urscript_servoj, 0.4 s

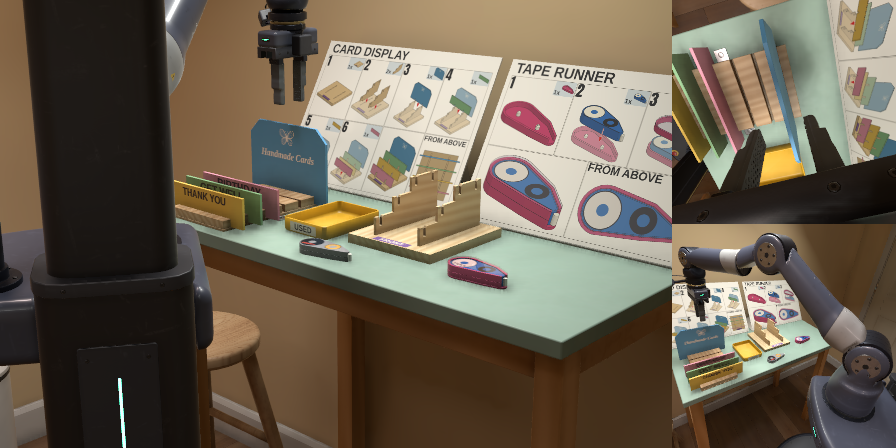R joints 29 61 34 0 86 113, 616 -309 197, -1 0 -100, 61 -79 -1, 41. Torso joints 541. Base. Camera -1267 -36 514, 94 -18 -28, -19 -98 -1
servoj([0.5065, 1.0657, 0.5866, -0.0029, 1.4987, 1.9760])
rq_move(161)
set_torso([0.541])
set_base([0.000, 0.000, 0.0000])

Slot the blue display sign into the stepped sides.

servoj([0.4986, 1.0830, 0.6036, -0.0018, 1.4573, 2.0275])
